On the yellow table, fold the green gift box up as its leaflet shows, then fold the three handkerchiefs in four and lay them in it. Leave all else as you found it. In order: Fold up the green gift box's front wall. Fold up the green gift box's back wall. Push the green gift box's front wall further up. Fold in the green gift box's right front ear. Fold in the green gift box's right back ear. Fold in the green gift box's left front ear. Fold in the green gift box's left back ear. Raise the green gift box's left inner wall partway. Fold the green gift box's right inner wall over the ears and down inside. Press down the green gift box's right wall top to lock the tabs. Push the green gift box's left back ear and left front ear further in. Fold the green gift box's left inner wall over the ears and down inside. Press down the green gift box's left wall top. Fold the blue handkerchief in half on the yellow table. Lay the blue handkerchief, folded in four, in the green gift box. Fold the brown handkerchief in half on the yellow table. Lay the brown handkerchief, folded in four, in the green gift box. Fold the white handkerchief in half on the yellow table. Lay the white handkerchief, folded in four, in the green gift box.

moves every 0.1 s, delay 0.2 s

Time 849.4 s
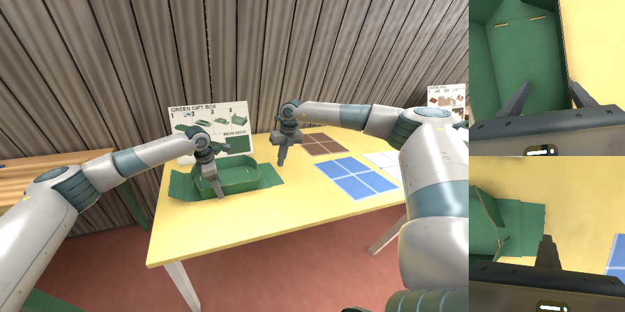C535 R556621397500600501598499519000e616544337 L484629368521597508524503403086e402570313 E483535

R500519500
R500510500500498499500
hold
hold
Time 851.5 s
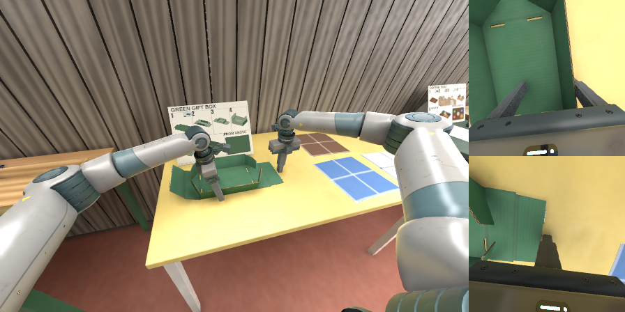C535 R556628397503600501597497524000e615547337 L484629367521597508524502403109e401570312 E483535

L502507491
L501507492498500500505
L502507491
L502508492
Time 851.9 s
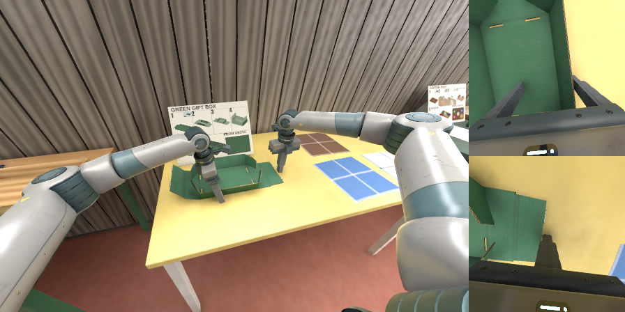C535 R556628397503600501597497524000e615547337 L485629366522597508524502403119e401571312 E483535

L502507492
hold
hold
hold
L501508494497500499500
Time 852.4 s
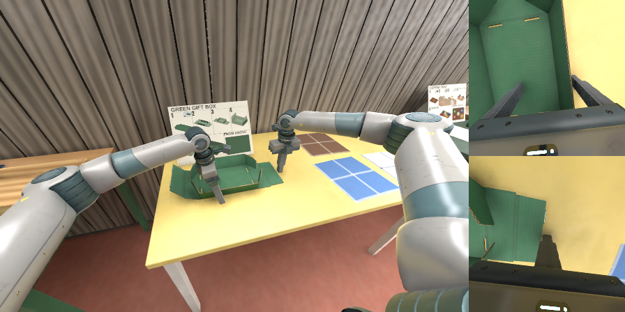C535 R557628397503600501597497524000e615547337 L485629365521597507524502403118e401570312 E483535

L500508498496500499500
L500507500495500499500
L499508501
L499508501495500498500
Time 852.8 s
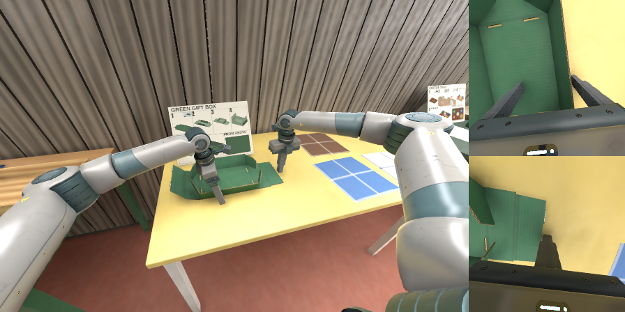C535 R556628397503600501597497524000e615547338 L485629366521597507524502403119e401571312 E483535

L499509502495500498500
hold
hold
hold
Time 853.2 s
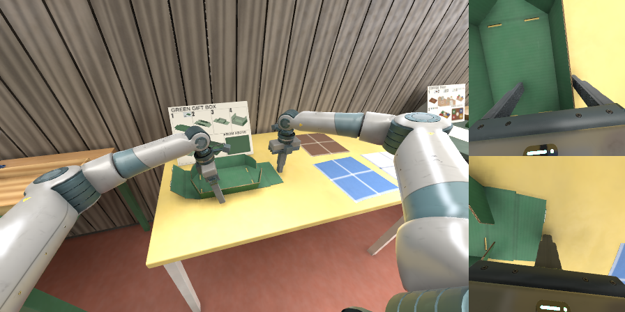C535 R556628397503600501597497524000e615548338 L485629367522597506524500403118e402571313 E483535

L500509499
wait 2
L500509498
hold
L500508496
